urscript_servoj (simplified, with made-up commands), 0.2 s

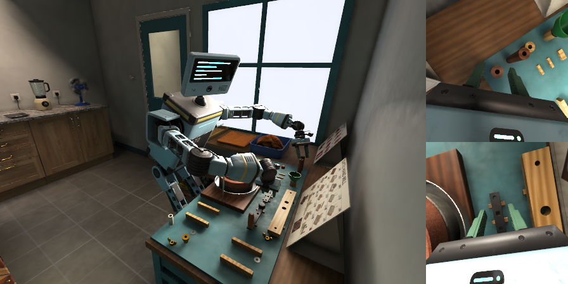R joints 109 25 -95 73 -74 60 -49, 599 -66 51, 0 47 -88, 100 0 0, 46. L joints 121 47 -106 60 -62 55 -41, 690 368 114, 35 -35 -87, -71 -71 0, 50. Torso joints 393. Base. Camera 800 -944 651, -49 79 -35, 85 53 1
right: servoj([1.9052, 0.4443, -1.6545, 1.2713, -1.2928, 1.0448, -0.8623])
right: rq_move(148)
left: servoj([2.1072, 0.8219, -1.8425, 1.0529, -1.0889, 0.9618, -0.7096])
left: rq_move(139)
set_torso([0.393])
set_base([0.000, 0.000, 0.0000])

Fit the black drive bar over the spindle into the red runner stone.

right: servoj([1.9003, 0.4418, -1.6561, 1.2692, -1.2962, 1.0392, -0.8621])
set_base([0.000, 0.000, -0.0001])
